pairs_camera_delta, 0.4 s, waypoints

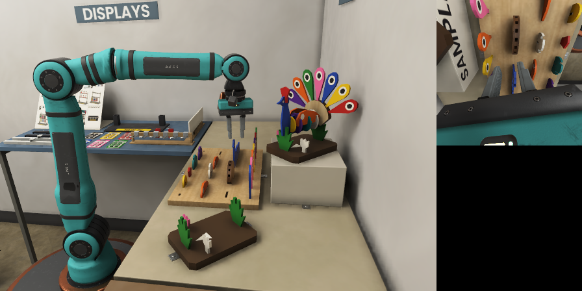R 61 -38 1048, 4 94 34, -100 6 -6, 30. Camera 1351, -4 -94 -35

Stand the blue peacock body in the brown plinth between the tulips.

position x=+7 y=-22 z=+116 rotation rx=+1.3 ry=+10.6 rz=+3.6
